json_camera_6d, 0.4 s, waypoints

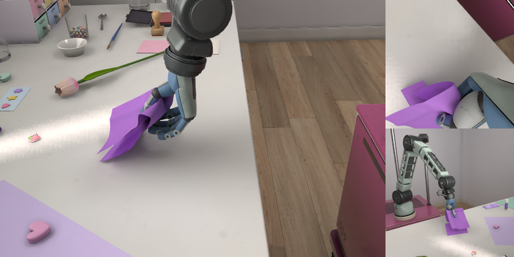R -69 -13 736, -77 54 34, 64 66 40, 0, tips 14 23 103, 18 35 103, 4 35 104, -10 43 101, -23 56 91. Camera 1182, -4 -84 -54
{"arm": {"position": [-0.069, -0.013, 0.736], "rotation": [0.010, -0.523, 0.852, 0.636, 0.661, 0.398], "gripper": 0.000, "thumb": [0.014, 0.023, 0.103], "index": [0.018, 0.035, 0.103], "middle": [0.004, 0.035, 0.104], "ring": [-0.010, 0.043, 0.101], "little": [-0.023, 0.056, 0.091]}}

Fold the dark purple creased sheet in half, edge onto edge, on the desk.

{"arm": {"position": [-0.024, 0.008, 0.739], "rotation": [0.009, -0.521, 0.853, 0.655, 0.648, 0.389], "gripper": 0.000, "thumb": [0.014, 0.039, 0.098], "index": [0.016, 0.027, 0.099], "middle": [0.004, 0.032, 0.102], "ring": [-0.010, 0.043, 0.101], "little": [-0.023, 0.057, 0.092]}}
